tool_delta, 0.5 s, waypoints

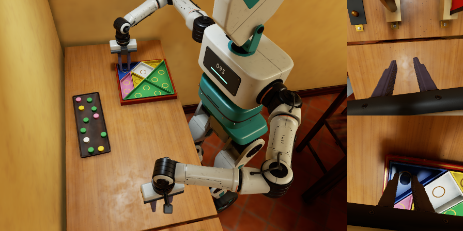R -174 1058 1140, 0 100 0, 97 0 23, 30. L 34 978 364, 0 100 0, -95 0 -31, 40. Base. Camera 1096, 6 79 62, 100 -8 0

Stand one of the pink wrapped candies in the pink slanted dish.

R478470468500500481506 B500500500
